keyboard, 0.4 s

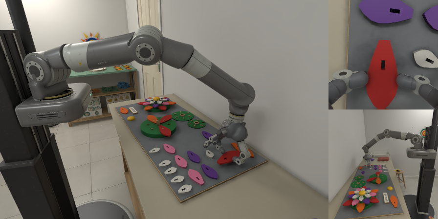R 263 519 667, -8 100 -3, -52 -2 85, 45, tips 0 -36 159, 30 111 168, 0 32 160, -30 111 168. Base. Camera 563, -1 39 92, 100 3 0

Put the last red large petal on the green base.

> a50 r53 w42 q19 x15 thumb 0 1 -1 index 0 -4 1 ring 0 -6 3
